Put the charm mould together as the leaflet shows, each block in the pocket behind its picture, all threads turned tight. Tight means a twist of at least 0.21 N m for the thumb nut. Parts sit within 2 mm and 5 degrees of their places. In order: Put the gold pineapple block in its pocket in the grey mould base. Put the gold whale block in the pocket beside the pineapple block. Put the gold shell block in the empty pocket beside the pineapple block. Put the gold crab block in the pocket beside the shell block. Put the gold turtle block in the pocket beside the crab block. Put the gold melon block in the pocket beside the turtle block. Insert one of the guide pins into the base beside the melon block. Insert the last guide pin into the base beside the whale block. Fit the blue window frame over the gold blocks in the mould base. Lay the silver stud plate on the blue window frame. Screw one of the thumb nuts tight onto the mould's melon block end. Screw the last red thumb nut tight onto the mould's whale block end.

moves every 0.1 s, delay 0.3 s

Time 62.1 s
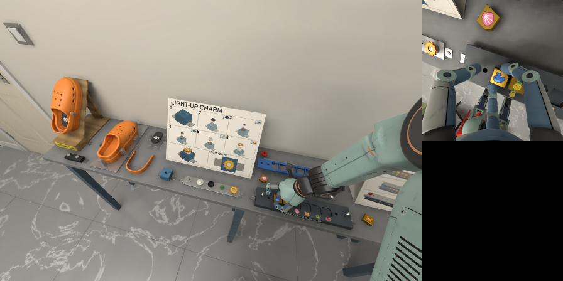C549 R564674327475594522583532455039t500468647i524512649m480512647e569534282

Ri497500500m502500500
R500499500i500500501m501501500
R499490500500498499500t500497500i502501501m499503500
R499478501500496498500t500495500i504502500m497503500
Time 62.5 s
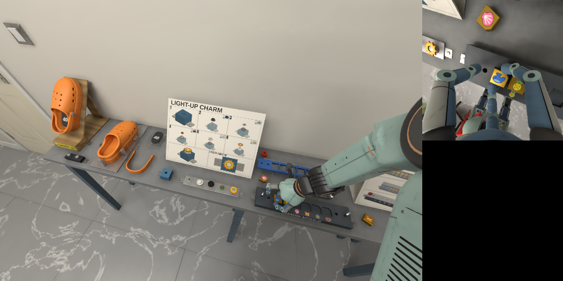C549 R565674327475594522583532455039t500468647i524512648m478511647e569534282

R497474507501487494500t500499500i506504499m494504500
R495479515502476488500t500502500
R493487521503471485500i501502499
R492493523504469485500t500502500i499501499
